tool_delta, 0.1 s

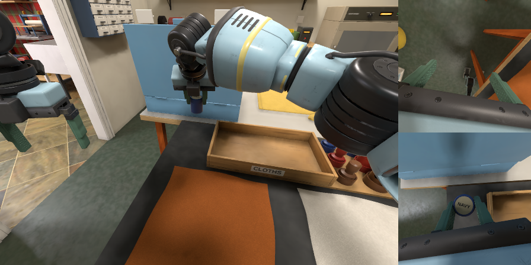R -8 226 488, 4 87 50, 100 -1 -7, 39. L -303 224 271, 0 100 0, 100 0 9, 110. Base. Camera 1176, 0 59 81, 100 0 0

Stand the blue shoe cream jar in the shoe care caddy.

R495553494499500501491 L500501500500500500500 B500500500
